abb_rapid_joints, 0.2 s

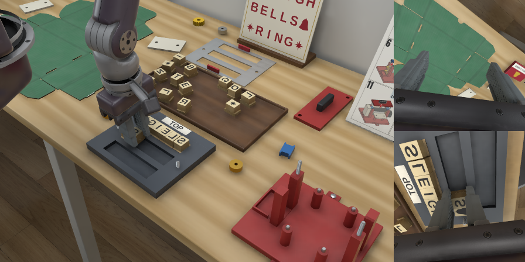R joints 17 56 29 120 1 -31 -84, 284 -258 837, 10 -4 -99, -91 41 -10, 23. L joints 1 25 24 95 0 36 -1, 459 198 1052, 0 0 -100, 0 100 0, 94. Torso joints 830. Base. Camera -277 -563 1396, 71 23 -66, 30 -95 -1
T_ROB_R: MoveAbsJ [16.5,56.1,29.4,119.7,1.4,-31.2,-83.6], vmax, fine, tool0;
T_ROB_R: g_MoveTo 22.9;
T_ROB_L: MoveAbsJ [1.4,24.9,24.3,94.7,-0.1,36.0,-1.4], vmax, fine, tool0;
T_ROB_L: g_MoveTo 94.0;
Set_torso [830.3];
Set_base [0.0,0.0,0.0];

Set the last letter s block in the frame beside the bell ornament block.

T_ROB_R: MoveAbsJ [16.9,56.8,26.9,117.7,0.7,-23.1,-83.4], vmax, fine, tool0;
T_ROB_R: g_MoveTo 0.0;
Set_base [-0.1,0.0,0.0];
